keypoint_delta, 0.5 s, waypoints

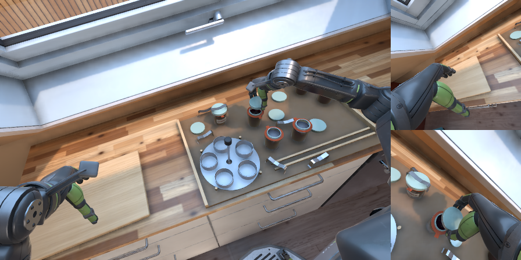R 162 589 597, 0 100 0, -29 0 96, 61, tips 15 8 124, 24 84 125, 6 84 125, -10 43 56, -22 41 51. L -320 414 170, 0 100 0, 53 0 -85, 96, tips 15 12 123, 21 -106 124, 4 -106 125, -13 -107 122, -28 -104 102. Base. Camera 720, -12 77 63, 99 16 0

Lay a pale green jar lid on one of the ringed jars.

R487525482501502520510500491t501518499i499491500m500493499r500499500l500500500 L500500500 B500500500
